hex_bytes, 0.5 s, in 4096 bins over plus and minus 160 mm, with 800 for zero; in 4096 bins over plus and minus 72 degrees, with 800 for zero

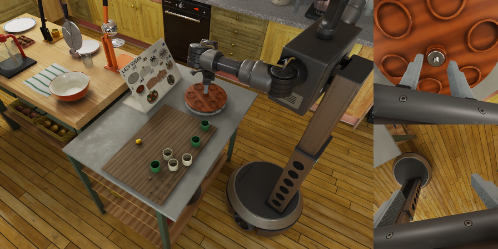R 634 638 1441, 0 100 0, 68 0 73, 110. L 118 1034 1213, 0 100 0, 8 0 100, 41. Base. Camera 1138, 0 75 67, 100 0 0

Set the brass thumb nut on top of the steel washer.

800800800800800800000B0E4A76E380485E7D8994800800800
